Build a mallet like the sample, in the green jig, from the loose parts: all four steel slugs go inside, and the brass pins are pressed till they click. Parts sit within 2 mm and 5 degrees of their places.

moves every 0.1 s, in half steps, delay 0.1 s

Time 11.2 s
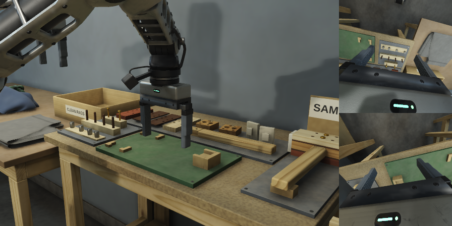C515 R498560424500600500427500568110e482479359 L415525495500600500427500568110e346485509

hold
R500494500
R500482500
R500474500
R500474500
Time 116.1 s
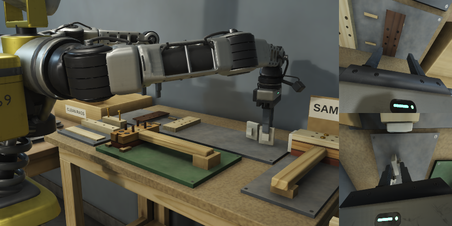C515 R575575484500600500450500413025e536513424 L483565567500600499425500566067e418507538

hold
R500500500500500500475
R500500500
hold
hold
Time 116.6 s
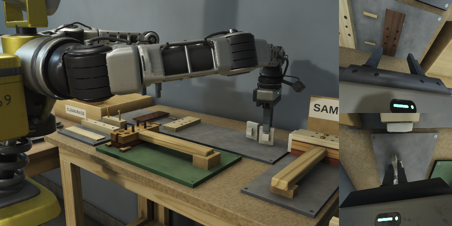C515 R575575484500600500450500413011e536513424 L483565567500600500425500566067e417507539

R500496500
R500478500
R500454500
R497436501
R488432503e495462496
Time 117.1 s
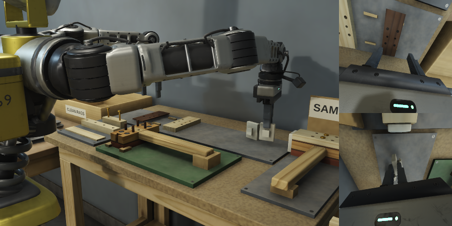C515 R575570484500600500450500413011e536511424 L483565567500600500425500566067e417507539

R447450513500504500500e500462482
R402474524501506498500e503466475
R385486528501508498500e501474478
R388486527500508500500e496478489
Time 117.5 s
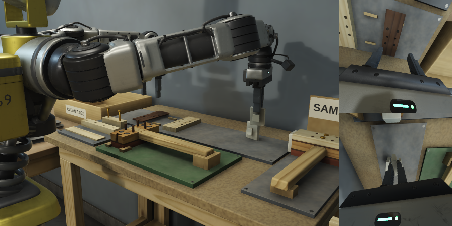C515 R564560487501600500448501415011e536503420 L483565567500600500425500566067e417507539

R395488526502508501500e495482502
R397492526502506501500e492484512
R397494526502506501500e489484519
R397498526500508500500e485484526
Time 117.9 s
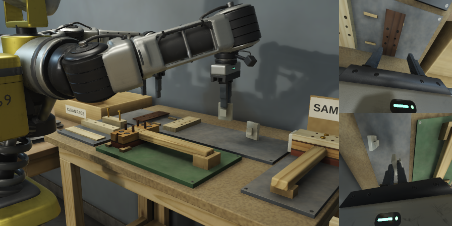C515 R542558493502600501443502418011e535499420 L483565567500600500425500566067e417507539

R398500525500508500500e483486532
R397502526503508499500e481488535
R397504526503508499500e478492543
R397506526502506501500e474490545
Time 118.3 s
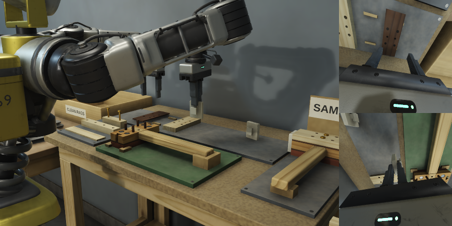C515 R520557498503600502439503421011e531496427 L483565567500600500425500566067e417507539

R398510525502506501500e468488549
R400512524503508499500
R413512521 L500500500
R435510516500504500500
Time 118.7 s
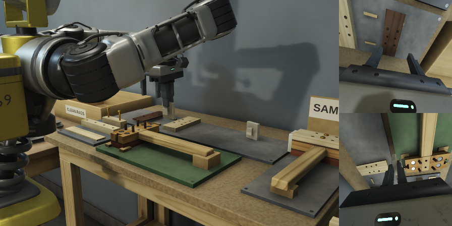C515 R498559504504600503435505425011e525494437 L483565567500600500425500566067e417507539

R463508509
R485504504
hold
hold
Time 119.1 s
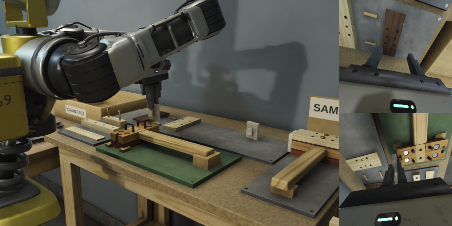C515 R489561506504600503433505426011e521494443 L483565567500600500425500566067e417507538

R503510499500502500500
R501520498
R501524498
R499520497
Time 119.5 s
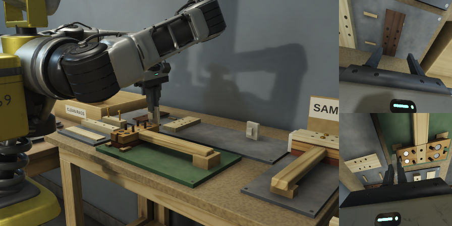C515 R489564506504600503433505426011e521495443 L483565567500600500425500566067e417507538

R499518497
R501514498
R500512500
R500510500
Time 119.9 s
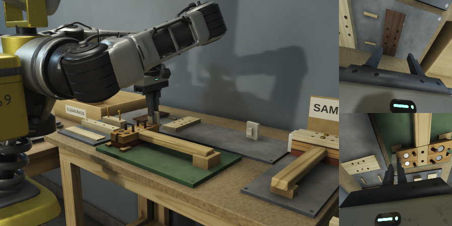C515 R489567506504600503433505426011e522497443 L483565567500600500425500566067e417507539

R500508500
hold
hold
hold
R500504500
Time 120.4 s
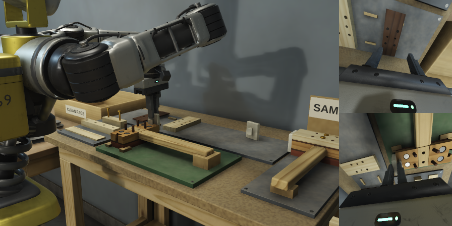C515 R489569506504600503433505426011e522498444 L483565567500600500425500566067e417507539

R500512500
R501518503496500503500
R501518503493500506500
R500514500e497506507
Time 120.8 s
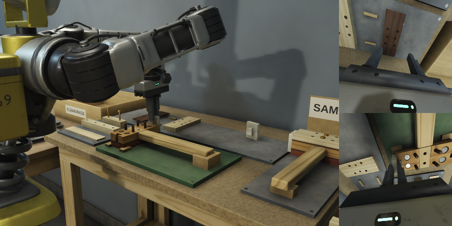C515 R489571506503600501432503426011e522499444 L483565567500600500425500566067e417507539

R500510500497500501500e496500505
R498506499
hold
hold
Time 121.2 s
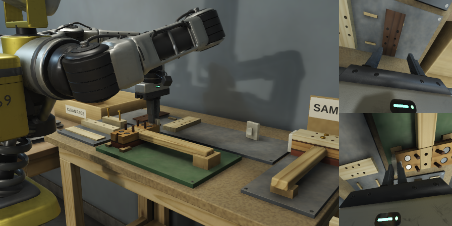C515 R489573506502600499432501426011e521500445 L483565567500600500425500566067e417507539

R500502500500500500514
hold
hold
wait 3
R502474501
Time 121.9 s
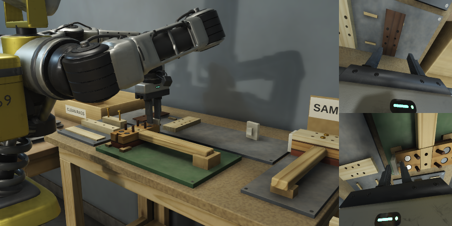C515 R489573506502600499432501426025e521501445 L483565567500600500425500566067e417507538

R512452499
R552452494502504501500
R594470489500508500500
R617482487499510502500e534498452
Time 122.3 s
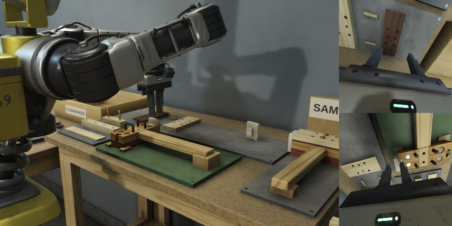C515 R491567506502600500432501426025e523498442 L483565567500600500425500566067e417507538

R616488489499508502500e528498456
R614492488500508500500
R612498487501508498500
R614502488501508498500
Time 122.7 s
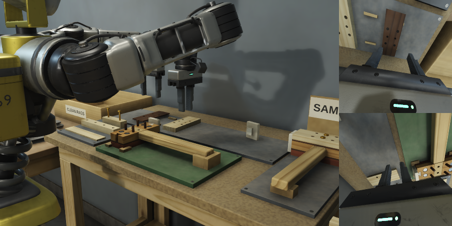C515 R514563503500600499428500431025e529498433 L483565567500600500425500566067e417507539

R614504488500508500500
R612510487500510500500
R612514489500510500500e504518502
R612518489500508500500e498520513
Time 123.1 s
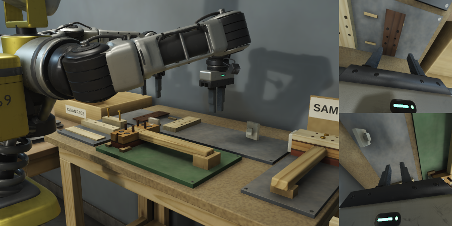C515 R542564500500600500423500436025e533503429 L483565567500600500425500566067e417507539

R607518489501508498500
R588518491501506498500
R562514494501504498500
R531506499
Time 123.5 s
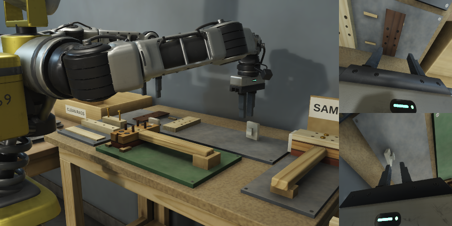C515 R564568497500600500419500441025e532508432 L483565567500600500425500566067e417507539

R511502501
hold
hold
R499512502500498500500
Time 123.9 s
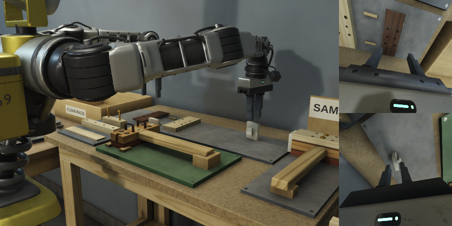C515 R568569496500600500419500441025e531510435 L483565567500600500425500566067e417507539

R499524502500494500500
R499532502
R499526502500498500500
R498516499
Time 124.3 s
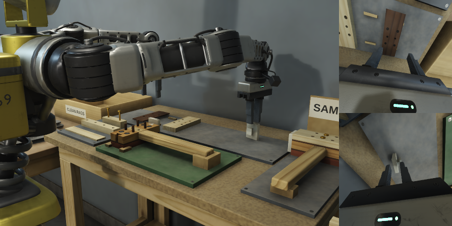C515 R568573497500600500421500439025e531512435 L483565567500600500425500566067e417507539

hold
hold
hold
R502500501500500500475
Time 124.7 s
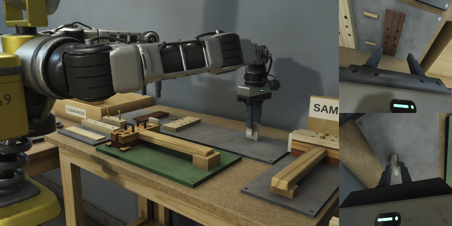C515 R567575496500600500421500439025e531513435 L483565567500600500425500566067e417507539

hold
hold
hold
R497496501
R494482499500504500500
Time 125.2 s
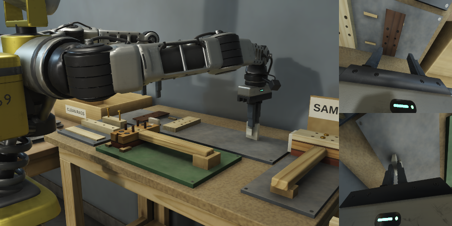C515 R568575497500600500421500439011e531513435 L483565567500600500425500566067e417507539

R484468497500514500500
R454466489500538500500e516462461
R422474483499562502500e519454447
R404480479499576502500
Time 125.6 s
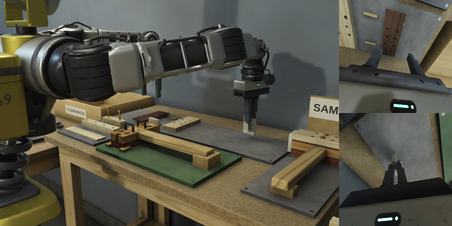C515 R563570496501600500413500450011e533509431 L483565567500600500425500566067e417507539

R398480478499582502500
R396480477498584504500
R395480479498586504500e498462477
R395482479497586501500e493460486
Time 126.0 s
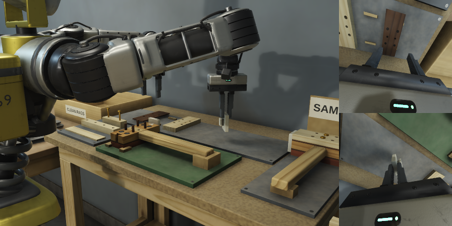C515 R542566492500600499400500505011e535501421 L483565567500600500425500566067e417507538

R393482478497584501500e491462491
R395480479497584501500e488462497
R395480479497586501500e483460503
R395478479497586501500e479458508
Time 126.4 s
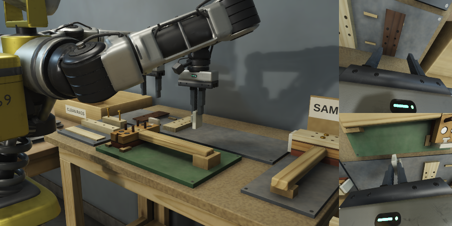C515 R520562487499600498422500562011e533492419 L483565567500600500425500566067e417507538

R395480479497586501500e474456512 L500500500
R395478479497584501500e470454517
R395480479497584501500e464452520
R395484479497586501500e456450523
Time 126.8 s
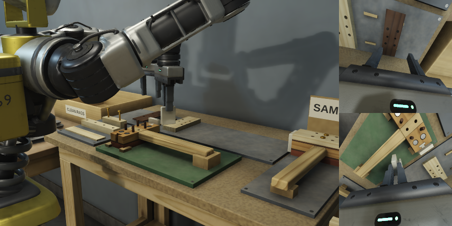C515 R497557483498600498472502596011e528483421 L483565567500600500425500566067e418507538

R395490479496588498500e448448531
R397500480496586498500e442452534
R399512479498582499500e436456538
R416524482497570501500e426454536
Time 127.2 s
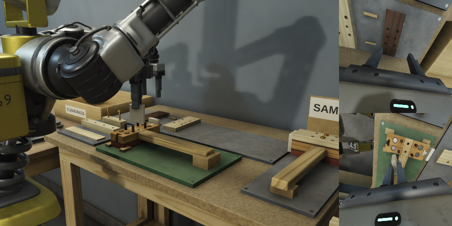C515 R475555479498600497533504594011e517472428 L483565567500600500425500566067e418507538

R440530487497550501500e409446528
R469526494498528499500e420456515
R489514499500512500500e458478504
hold
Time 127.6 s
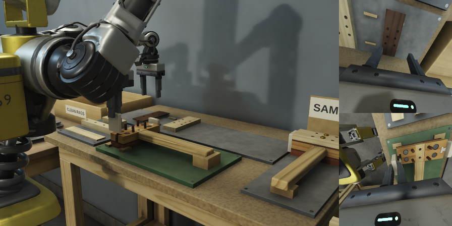C515 R461561476497600496566505575011e499462434 L483565567500600500425500566067e418507538

hold
hold
R499508502500502500500
R501518503500504500500e484498510
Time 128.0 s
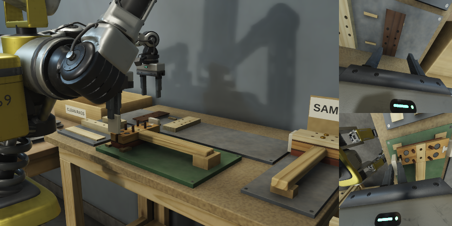C515 R461561476496600497567505574011e498461434 L483565567500600500425500566067e418507538

R503524504
R501522503
R502518501
R502514501
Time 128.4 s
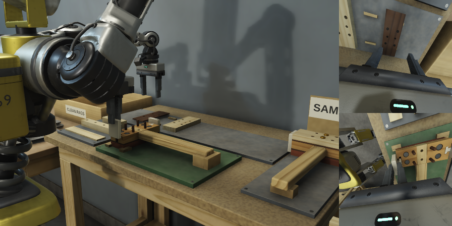C515 R461565477496600497569505573011e496462437 L483565567500600500425500566067e417507538

R500512500
R500510500
R500506500e489496504
Re490496502
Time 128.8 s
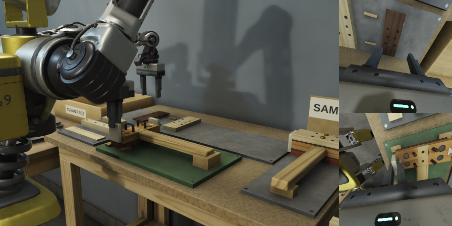C515 R461568477496600497568505573011e495463438 L483565567500600500425500566067e417507538

R500500500501500498500
hold
hold
R498500499
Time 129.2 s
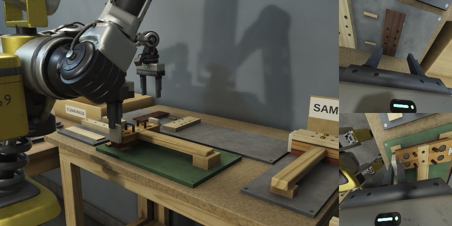C515 R462569477497600497568504573011e494462439 L483565567500600500425500566067e418507538

R498502499
R498506499
R500512500
R499516497504500497500e466490506
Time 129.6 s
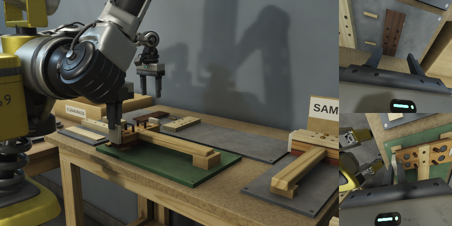C515 R461569476497600497568504573011e493462439 L483565567500600500425500566067e418507538

R499518497508500493500e441480503
R500514500e452486504
R500510500e480496506
R502506501e496500505
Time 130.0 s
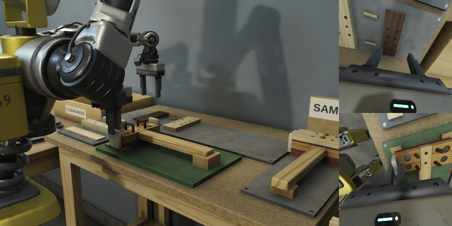C515 R461573476500600500568499573011e485460440 L483565567500600500425500566067e417507538

Re499500502
hold
hold
R500502500500500500513
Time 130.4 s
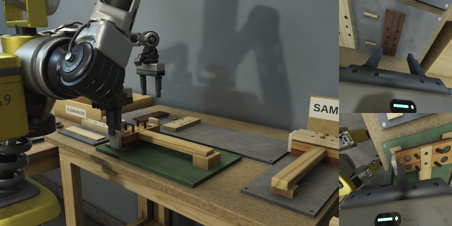C515 R461573476500600500568500573011e484460441 L483565567500600500425500566067e418507538

hold
hold
hold
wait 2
R501478498 L501510485
